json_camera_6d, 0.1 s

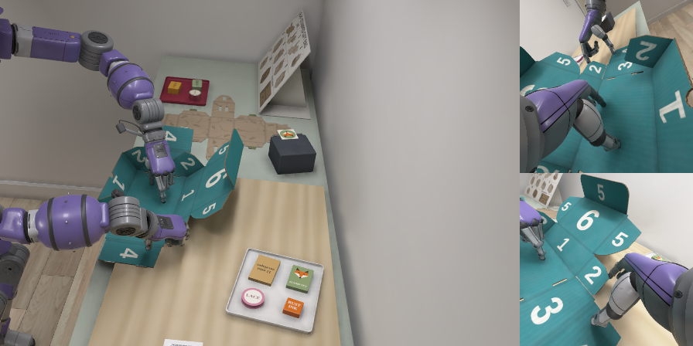R -230 170 1424, -16 57 80, 92 -21 33, 55, tips 15 -1 125, 15 94 125, 6 44 75, -10 40 66. L -289 47 1610, -10 81 58, -49 -55 68, 47, tips 15 -5 125, 15 -91 126, 6 -44 73, -10 -40 64. Base. Camera 1038, 10 -81 -58
{"right": {"position": [-0.230, 0.170, 1.424], "rotation": [-0.362, -0.791, 0.494, 0.919, -0.214, 0.330], "gripper": 0.055, "thumb": [0.015, -0.001, 0.125], "index": [0.015, 0.094, 0.125], "middle": [0.006, 0.044, 0.075], "ring": [-0.010, 0.040, 0.066]}, "left": {"position": [-0.289, 0.047, 1.610], "rotation": [-0.865, 0.218, -0.452, -0.492, -0.549, 0.676], "gripper": 0.047, "thumb": [0.015, -0.005, 0.125], "index": [0.015, -0.091, 0.126], "middle": [0.006, -0.044, 0.073], "ring": [-0.010, -0.040, 0.064]}, "base": [0.000, 0.000, 0.000]}

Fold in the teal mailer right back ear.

{"right": {"position": [-0.268, 0.166, 1.429], "rotation": [-0.363, -0.786, 0.500, 0.920, -0.217, 0.327], "gripper": 0.055, "thumb": [0.015, -0.001, 0.125], "index": [0.015, 0.094, 0.125], "middle": [0.006, 0.044, 0.075], "ring": [-0.010, 0.040, 0.066]}, "left": {"position": [-0.293, 0.057, 1.623], "rotation": [-0.865, 0.217, -0.453, -0.490, -0.560, 0.668], "gripper": 0.053, "thumb": [0.015, -0.001, 0.125], "index": [0.015, -0.092, 0.126], "middle": [0.006, -0.044, 0.073], "ring": [-0.010, -0.040, 0.064]}, "base": [0.000, 0.000, 0.000]}
